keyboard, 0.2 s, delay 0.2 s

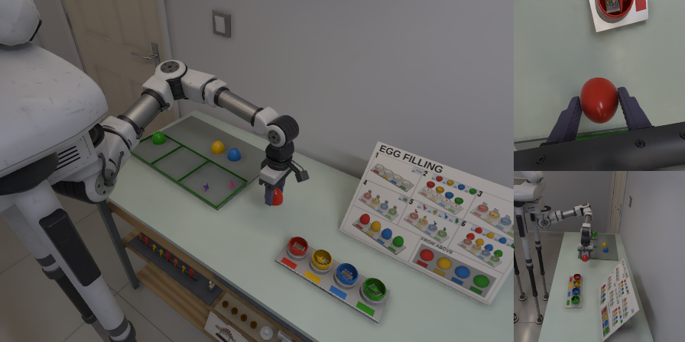R 81 633 632, 0 100 0, -56 0 -83, 50. Base. Camera 761, 3 65 76, 100 -5 0

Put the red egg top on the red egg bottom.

> d24 r1 s35 x2
